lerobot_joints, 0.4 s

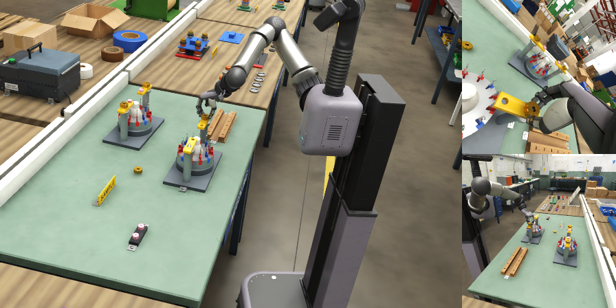R joints 147 47 37 131 -102 -76 113, 440 -181 170, 1 0 -100, 77 -64 1, 21, tips 10 22 104, 22 56 105, 5 55 105, -8 36 47. Torso joints 775. Base. Camera 602 1470 1000, -14 -85 -51, -99 10 11
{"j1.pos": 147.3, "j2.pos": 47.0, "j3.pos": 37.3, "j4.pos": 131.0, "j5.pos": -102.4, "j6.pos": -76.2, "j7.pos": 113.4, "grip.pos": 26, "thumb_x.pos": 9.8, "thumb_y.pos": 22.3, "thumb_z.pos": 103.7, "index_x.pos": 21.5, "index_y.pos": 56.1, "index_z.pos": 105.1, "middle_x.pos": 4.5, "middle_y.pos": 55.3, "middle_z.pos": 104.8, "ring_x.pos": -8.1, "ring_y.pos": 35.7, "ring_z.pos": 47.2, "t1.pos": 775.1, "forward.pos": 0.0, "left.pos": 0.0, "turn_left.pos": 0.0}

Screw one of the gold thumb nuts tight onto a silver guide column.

{"j1.pos": 146.1, "j2.pos": 43.5, "j3.pos": 38.3, "j4.pos": 128.6, "j5.pos": -97.8, "j6.pos": -79.5, "j7.pos": 120.1, "grip.pos": 7, "thumb_x.pos": 22.8, "thumb_y.pos": 51.2, "thumb_z.pos": 91.7, "index_x.pos": 17.5, "index_y.pos": 39.2, "index_z.pos": 99.1, "middle_x.pos": 4.7, "middle_y.pos": 42.4, "middle_z.pos": 99.7, "ring_x.pos": -8.1, "ring_y.pos": 35.7, "ring_z.pos": 47.1, "t1.pos": 775.2, "forward.pos": 0.1, "left.pos": 0.0, "turn_left.pos": 0.0}
